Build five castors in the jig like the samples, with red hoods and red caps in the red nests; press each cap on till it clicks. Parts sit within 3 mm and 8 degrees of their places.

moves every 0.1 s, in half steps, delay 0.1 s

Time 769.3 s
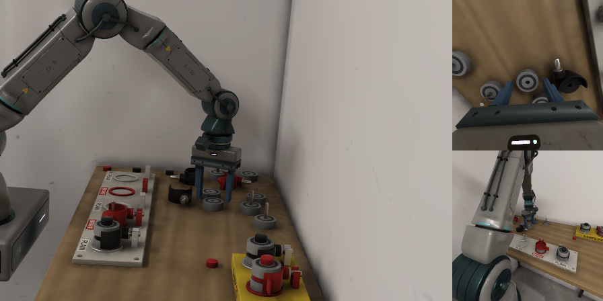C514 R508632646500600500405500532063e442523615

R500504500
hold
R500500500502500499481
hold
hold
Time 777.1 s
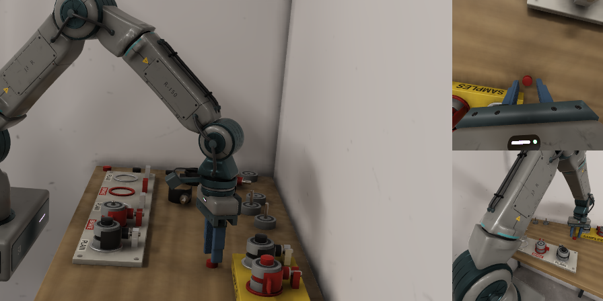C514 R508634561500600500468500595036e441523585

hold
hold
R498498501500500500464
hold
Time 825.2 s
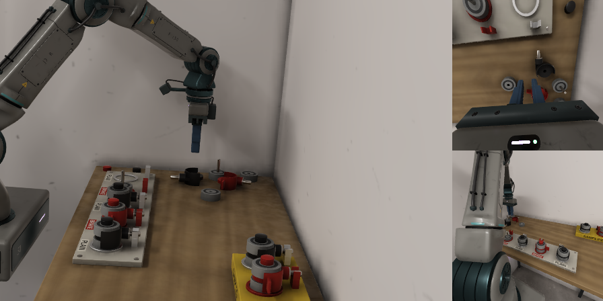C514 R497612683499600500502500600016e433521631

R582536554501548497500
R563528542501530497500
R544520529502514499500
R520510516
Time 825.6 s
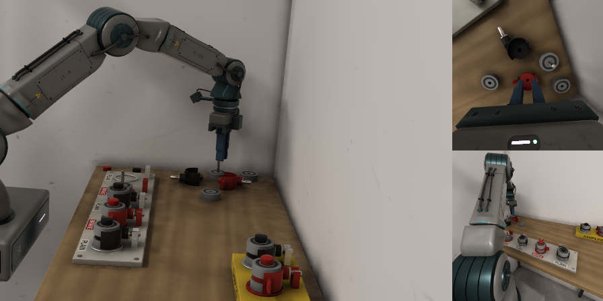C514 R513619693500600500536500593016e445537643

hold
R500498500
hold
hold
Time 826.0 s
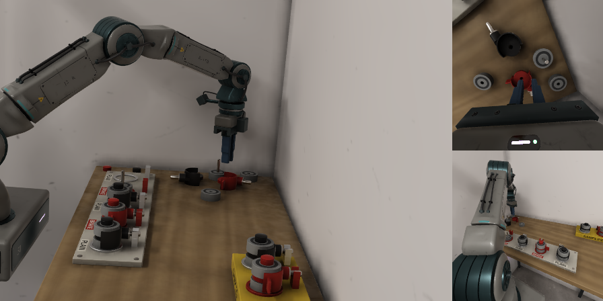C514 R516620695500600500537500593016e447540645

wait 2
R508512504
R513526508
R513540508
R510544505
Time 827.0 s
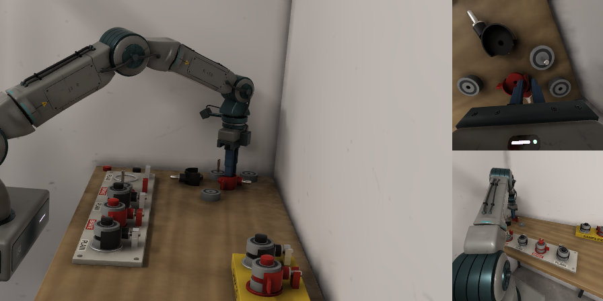C514 R519630697500600500537500593016e450547647

R499500498
R499500498500498500484
hold
hold
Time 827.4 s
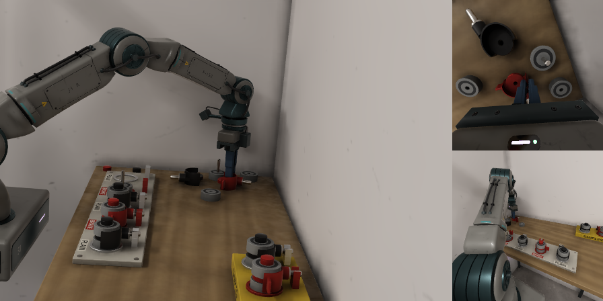C514 R519631697500600500536500593004e450546647

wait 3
R495480498
R487460492
R460446478
R434448462500496500500
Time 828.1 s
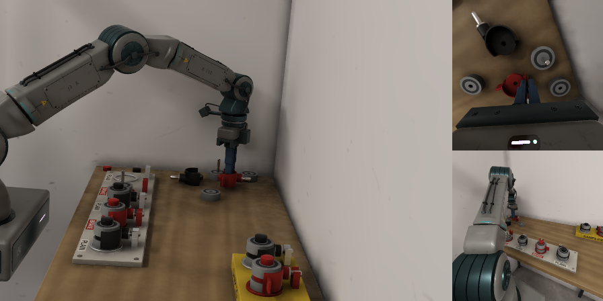C514 R518627696500600500536500593004e449544646

R411458451500490500500
R402470445498486501500
R399480442498486501500
R399482442498484501500
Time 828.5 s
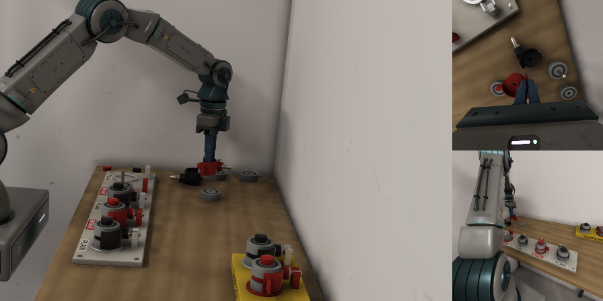C514 R502619687501600501531499595004e437526637

R397482441501484502500
R397484443501484502500
R399484442498484501500
R399484442498484501500
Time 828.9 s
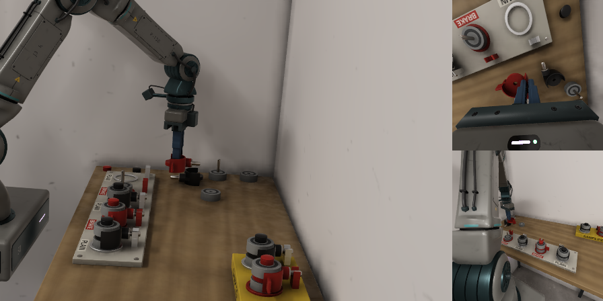C514 R481615676500600501521499598004e421512627

R404488444498486501500
R412492448501490502500
R434500464501494502500
R458506477
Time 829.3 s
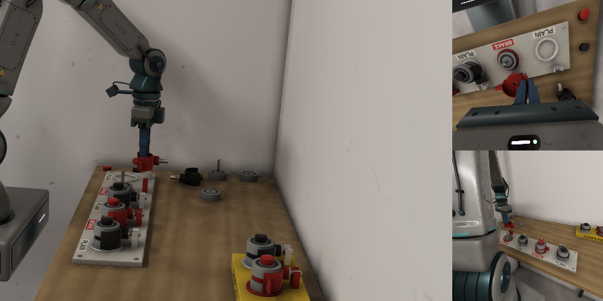C514 R461613665500600501511499599004e405504618

R482508489498498501500
hold
hold
hold
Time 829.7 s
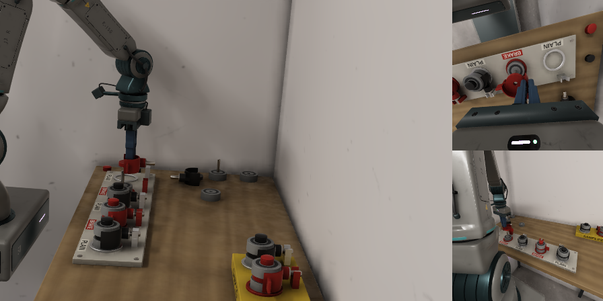C514 R455614662500600500509500600004e401503616

hold
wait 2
R492506494502502499500
R482514489504502501500
R484518491
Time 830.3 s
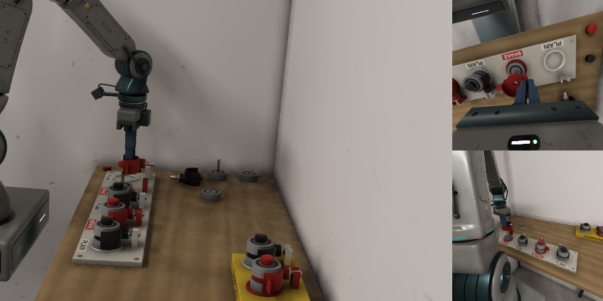C514 R455614661500600501510499600004e400503615

R492518496
R500524500
R500528500
R500532500500502500500
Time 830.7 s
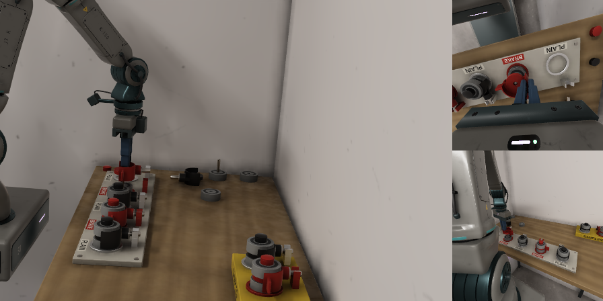C514 R453619661500600502510498599004e401503615

R500532500
R500528500
R500520500
R500510500
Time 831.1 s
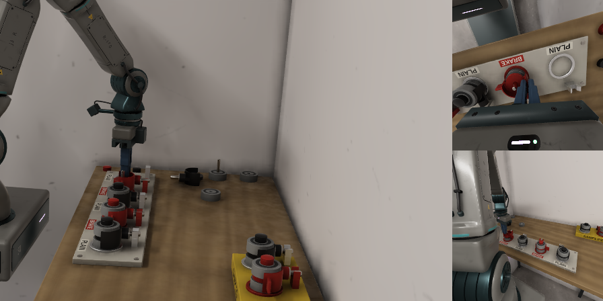C514 R453625661500600502511498599004e405504618

hold
hold
R500500500500500500511
hold
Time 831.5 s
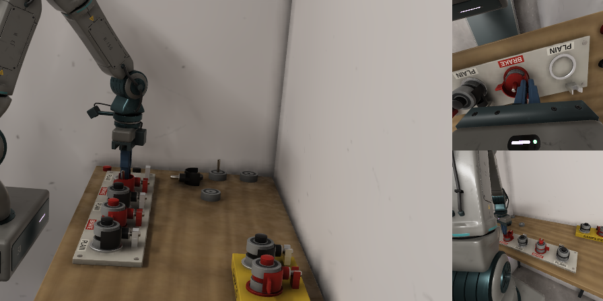C514 R453626661500600502511498599004e406505618

hold
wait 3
R500482500
R506466500
R528454501
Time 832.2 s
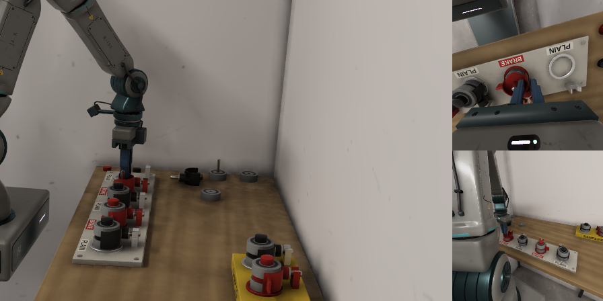C514 R453624661500600502511498599014e405504618

R556456502500500500516
R583470507
R596488509498500501520
R603504509
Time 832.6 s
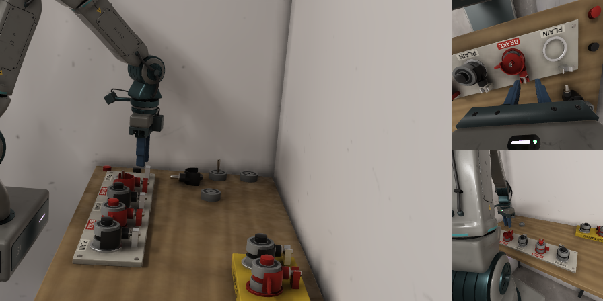C514 R465616661500600502511498599044e407505617

R604510508497500499517
R604512506
R603512509
R596512507
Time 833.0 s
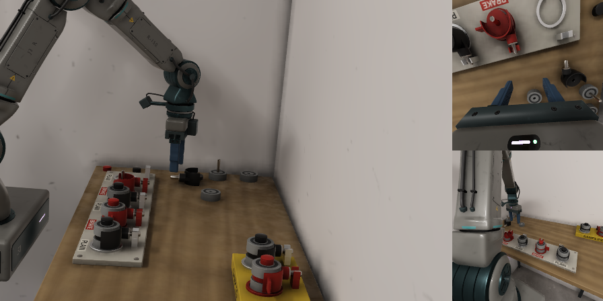C514 R486618663500600501511499599063e422511622

R585510506497500499500
R563506505
R540504505
R519502500
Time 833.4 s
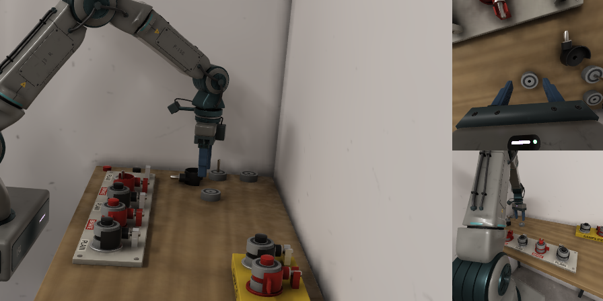C514 R502620664500600500511501599063e434519626

hold
hold
hold
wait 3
R507516502
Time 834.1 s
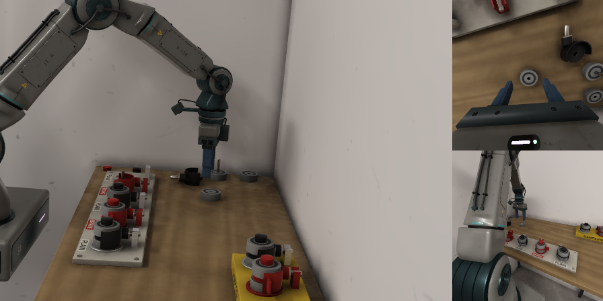C514 R504620664500600500511500599063e435520626

R513532502
R516550503
R511556502
R504548501
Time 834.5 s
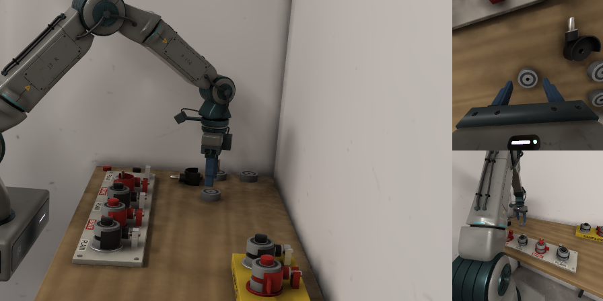C514 R506627664500600500511500599063e438523627

R502532499502500499500
R499514498
hold
R500500500
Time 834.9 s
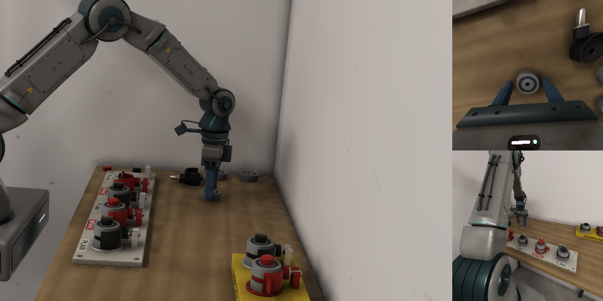C514 R506633664500600500511500599063e441526628

R500500500500500500480
hold
hold
hold
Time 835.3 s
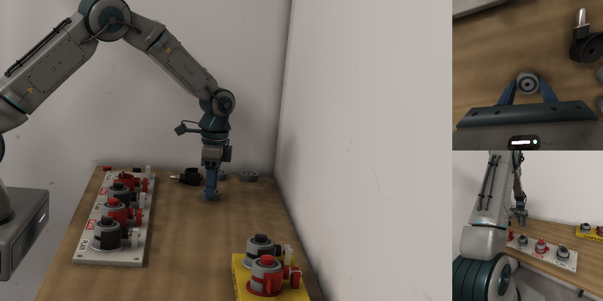C514 R506633664500600500511500599049e441526628

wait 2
R496482499
R486466496
R461454492
R436454486
R416454483
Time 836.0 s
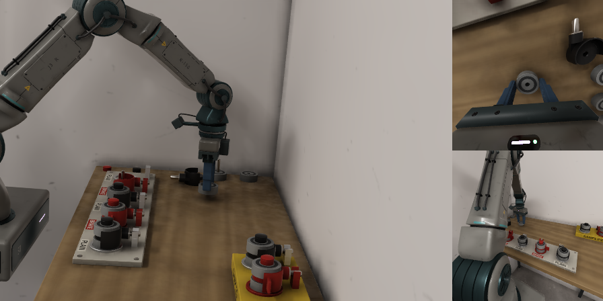C514 R503628664500600500511500599049e437522627

R404460480
R400466480
R400468480
R399470478
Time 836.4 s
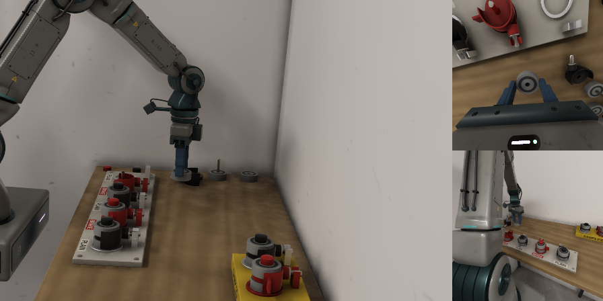C514 R485620660501600501511499599049e422511622

R399472478
R406476480
R416480485
R438492488
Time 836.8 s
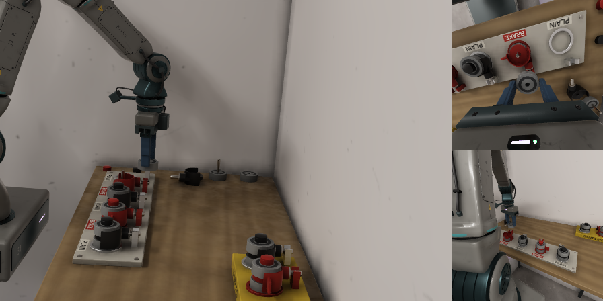C514 R465614656501600501511499599049e405504615

R461500492
R482504496
hold
hold
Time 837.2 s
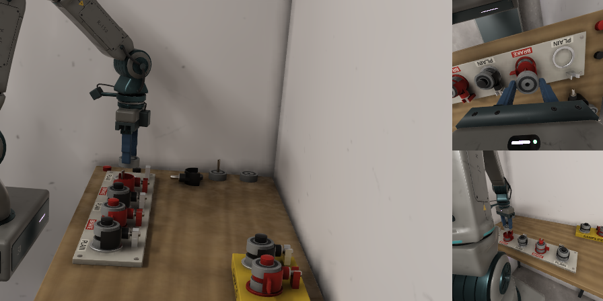C514 R455613655500600500511500599049e397502613

hold
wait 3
R489508498
R480516496
R482520496
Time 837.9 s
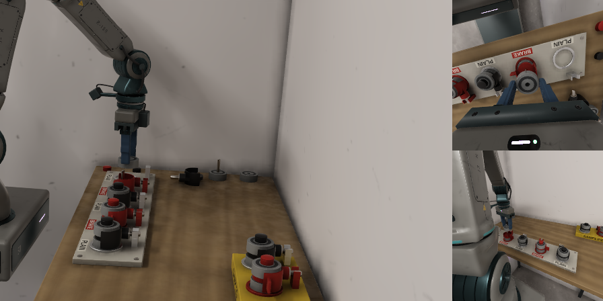C514 R454614654500600500511500599049e397502613

R493520498
R500526500
R500532500
R500530500
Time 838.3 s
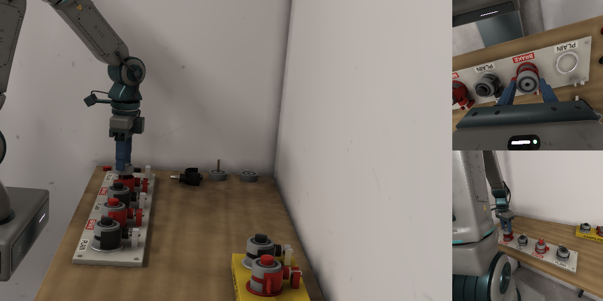C514 R452618654500600500511500599049e398502613

R500522500502500499500
R500512500
hold
hold
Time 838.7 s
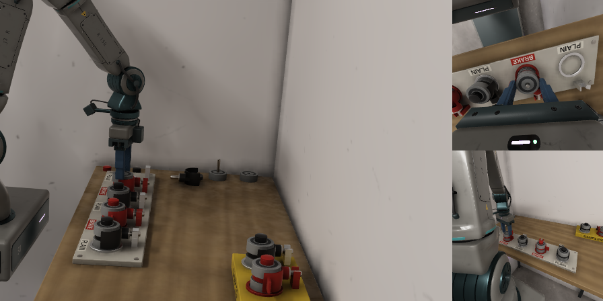C514 R452623654500600501511499599049e401503615

R500500500
hold
hold
R500500500500500500511
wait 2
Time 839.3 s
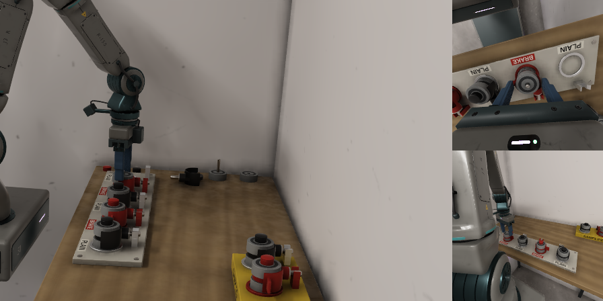C514 R452623654500600501511499599060e401503615

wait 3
R499482503
R496466512500498500500
R485460537500492500500
R478466565502480499492
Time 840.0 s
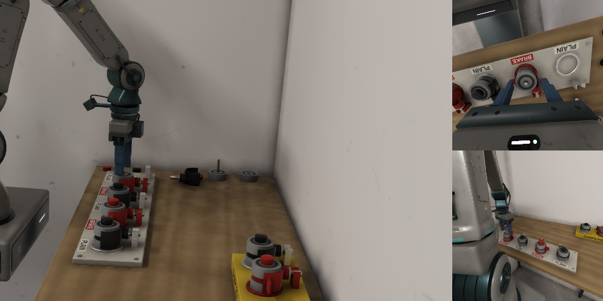C514 R452619656500600501510499600060e399502614

R473480581504460499500
R472494584505444496484
R472506584504434494500
R472510584504432494492
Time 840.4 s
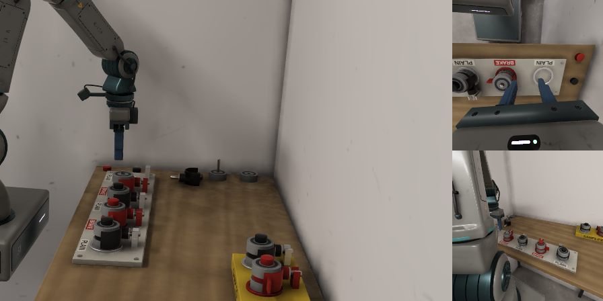C514 R447616672502600504480497598044e399503616

R471510582506432494500
R473510581506432492500
R473508581505432490500
R471508582503434490500
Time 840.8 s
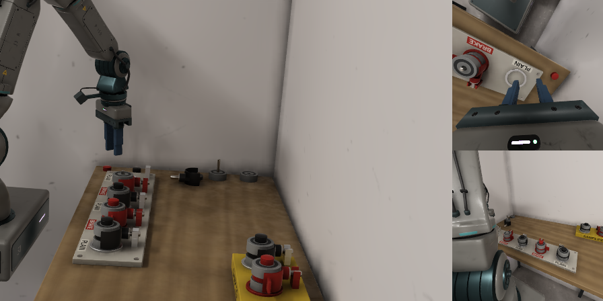C514 R441618689504600508436496577036e403505622

R473508579504438492500
R474508577504446492500
R481508560502464495500
R487504541501482497500
